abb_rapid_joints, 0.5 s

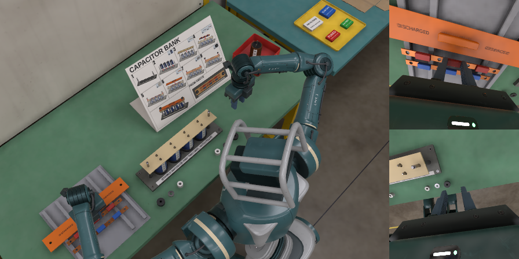R joints 132 57 -97 117 -56 105 -118, 333 -228 171, -1 0 -100, 3 -100 0, 33. L joints 109 79 -97 104 -84 102 -154, 397 424 42, -1 1 -100, 1 -100 -1, 31. Torso joints 243. Base. Camera -193 475 1394, 39 -35 -85, -69 -72 -1
T_ROB_R: MoveAbsJ [132.0,56.7,-96.5,116.6,-55.5,105.1,-118.2], vmax, fine, tool0;
T_ROB_R: g_MoveTo 32.7;
T_ROB_L: MoveAbsJ [109.1,78.9,-96.7,104.0,-83.9,101.8,-154.0], vmax, fine, tool0;
T_ROB_L: g_MoveTo 31.3;
Set_torso [242.9];
Set_base [0.0,0.0,0.0];

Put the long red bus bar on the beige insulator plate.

T_ROB_R: MoveAbsJ [132.0,56.8,-96.6,116.8,-55.6,105.0,-118.2], vmax, fine, tool0;
T_ROB_L: MoveAbsJ [119.0,69.1,-92.7,100.7,-74.9,112.9,-145.1], vmax, fine, tool0;
T_ROB_L: g_MoveTo 0.1;
Set_torso [243.9];
Set_base [0.1,-0.2,0.0];
